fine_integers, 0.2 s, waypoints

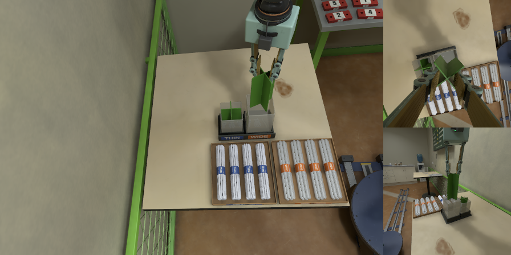R 729 -278 337, 0 0 -100, -93 37 0, 35. Camera 856 324 1070, 13 -49 -86, -99 -2 -13
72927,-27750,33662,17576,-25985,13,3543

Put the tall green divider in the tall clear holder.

73063,-27717,31162,17025,-26395,133,3287
